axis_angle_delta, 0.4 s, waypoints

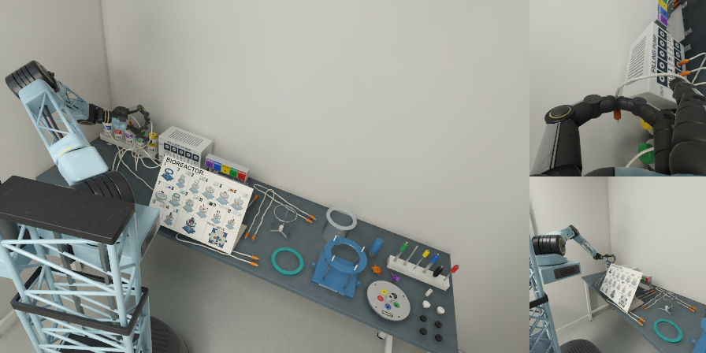R 849 209 1047, 52 -83 -21, -44 -5 -90, 0, tips 0 -13 158, 30 95 176, 0 7 162, -30 95 176. Base. Camera -588 -432 2015, 78 1 -62, 15 -97 17

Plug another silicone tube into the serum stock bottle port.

position: 2.4 0.9 0.5; rotation: -0.79 0.61 0.11 32.4; thumb: 0.0 2.2 -1.7; index: 0.0 0.1 -0.1; middle: 0.0 -3.5 -3.1; ring: 0.0 0.1 0.0
base: 0.1 0.0 -0.1
